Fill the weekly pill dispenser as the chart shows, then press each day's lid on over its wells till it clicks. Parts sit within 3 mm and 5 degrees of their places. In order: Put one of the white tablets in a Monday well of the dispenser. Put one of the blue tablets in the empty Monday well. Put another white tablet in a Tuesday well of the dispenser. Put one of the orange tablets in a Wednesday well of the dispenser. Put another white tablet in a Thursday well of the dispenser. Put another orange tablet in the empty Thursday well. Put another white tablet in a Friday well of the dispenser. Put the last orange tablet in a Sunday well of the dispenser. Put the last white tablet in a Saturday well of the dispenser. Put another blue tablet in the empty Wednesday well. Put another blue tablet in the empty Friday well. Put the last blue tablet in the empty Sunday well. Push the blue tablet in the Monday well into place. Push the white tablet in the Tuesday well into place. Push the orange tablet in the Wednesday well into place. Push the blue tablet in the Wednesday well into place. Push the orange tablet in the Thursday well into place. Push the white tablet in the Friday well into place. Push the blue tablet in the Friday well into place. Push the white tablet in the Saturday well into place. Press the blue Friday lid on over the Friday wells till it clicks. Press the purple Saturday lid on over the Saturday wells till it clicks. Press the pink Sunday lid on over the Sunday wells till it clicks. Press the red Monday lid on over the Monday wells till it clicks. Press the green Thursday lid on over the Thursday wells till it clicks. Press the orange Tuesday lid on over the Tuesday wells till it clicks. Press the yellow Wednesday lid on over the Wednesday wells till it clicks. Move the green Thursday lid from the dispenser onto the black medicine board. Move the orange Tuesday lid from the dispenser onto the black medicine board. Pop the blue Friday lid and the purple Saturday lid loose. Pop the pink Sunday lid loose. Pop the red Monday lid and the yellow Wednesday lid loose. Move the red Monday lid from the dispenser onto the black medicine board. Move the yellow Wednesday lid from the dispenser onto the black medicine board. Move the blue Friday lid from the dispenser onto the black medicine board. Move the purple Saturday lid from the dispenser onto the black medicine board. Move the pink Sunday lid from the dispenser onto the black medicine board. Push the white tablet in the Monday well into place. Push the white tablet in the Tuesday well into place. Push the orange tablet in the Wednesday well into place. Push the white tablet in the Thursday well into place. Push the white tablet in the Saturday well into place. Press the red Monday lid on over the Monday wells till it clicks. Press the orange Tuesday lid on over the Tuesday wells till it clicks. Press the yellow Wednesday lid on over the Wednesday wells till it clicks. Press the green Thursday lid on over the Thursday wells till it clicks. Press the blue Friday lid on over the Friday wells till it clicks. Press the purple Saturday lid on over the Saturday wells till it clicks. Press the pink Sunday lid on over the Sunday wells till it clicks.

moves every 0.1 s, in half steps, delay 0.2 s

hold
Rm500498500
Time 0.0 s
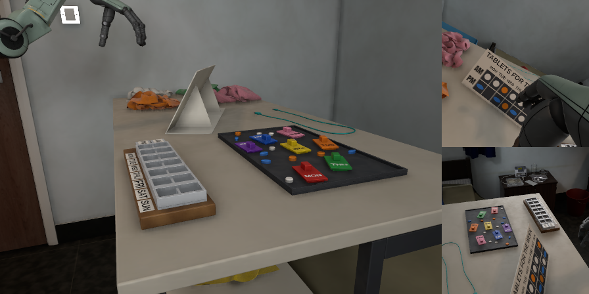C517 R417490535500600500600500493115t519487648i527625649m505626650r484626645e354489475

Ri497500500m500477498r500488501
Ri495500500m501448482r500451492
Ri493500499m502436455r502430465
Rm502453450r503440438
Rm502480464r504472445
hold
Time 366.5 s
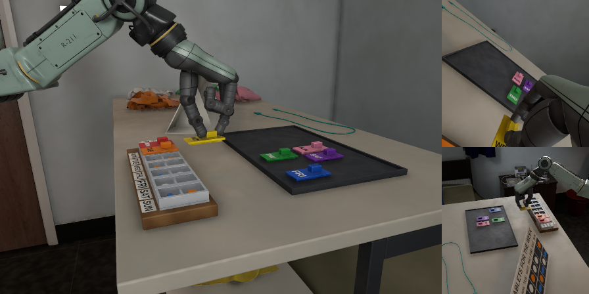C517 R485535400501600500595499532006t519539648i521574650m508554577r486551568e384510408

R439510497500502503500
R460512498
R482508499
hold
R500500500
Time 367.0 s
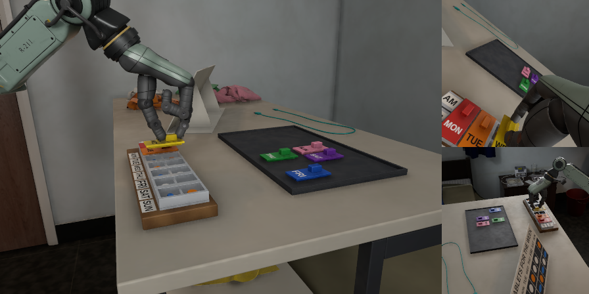C517 R473537400500600500595500531006t519539648i521574650m508554576r486552567e371511412

hold
R500502500
R497516500500502500500
R497528500500506500500
R497526500
R497518500
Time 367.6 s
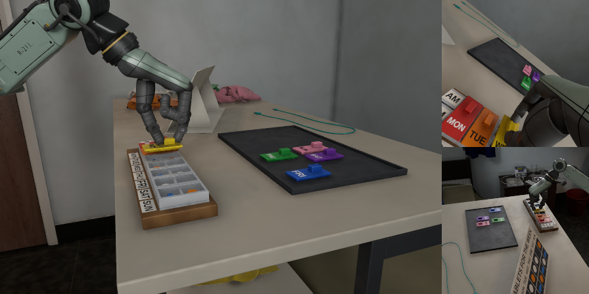C517 R473540400500600500596500530006t519539648i521574650m508554576r486552567e369511413

R500514500t503515496
R500512500
R500514500
R500522500
R500526500
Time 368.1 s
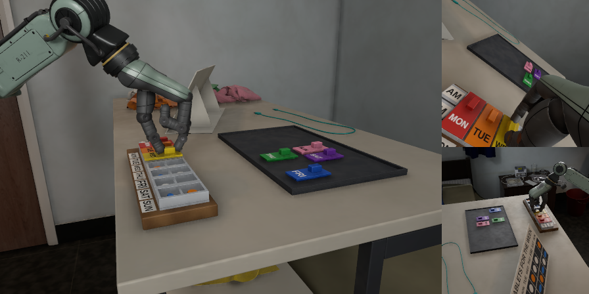C517 R473543400500600500596500529006t519539648i521574650m508554576r486552567e368511413

R500528500
R498528501
hold
R498520501
R498510501
R498504501
R498498501
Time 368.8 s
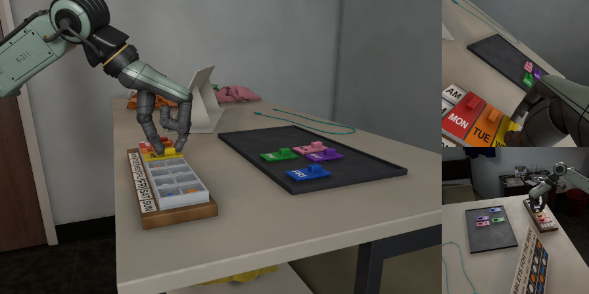C517 R473543400500600500596500529006t519539648i521574650m508554576r486552567e368511413

R498496501
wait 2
R500498500t501508498i501492498
R500500500t500501500i500500501
Rt500499500i500501500
R500498500
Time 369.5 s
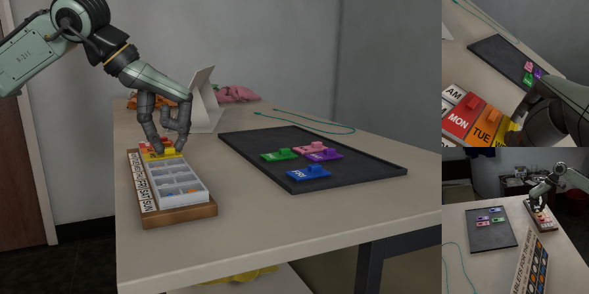C517 R473543400500600500596500529007t519538649i521575650m508554576r486552567e368511413

R500490500t500499499i500501499
R503478500t500499500
R522474506t500495500i499505500m500500501r500500501
R547476512t500494500m500498504r500498505
R572484518t501495500m500498509r500497508
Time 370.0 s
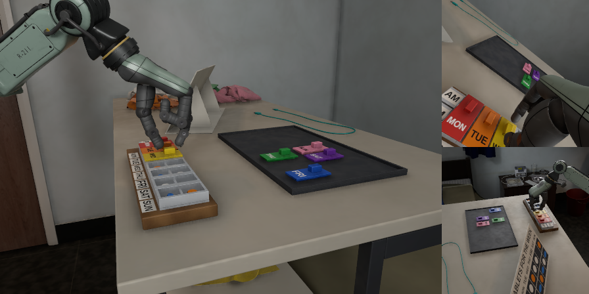C517 R476538401500600500596500529013t519534649i520579650m508553577r486552568e371511412

R587490521t501498500m500498509r500497508
R594494523m500500505r500499506
R594496523502498499500m500500503r500500504
R594500523m499500503r500500503
R596504522
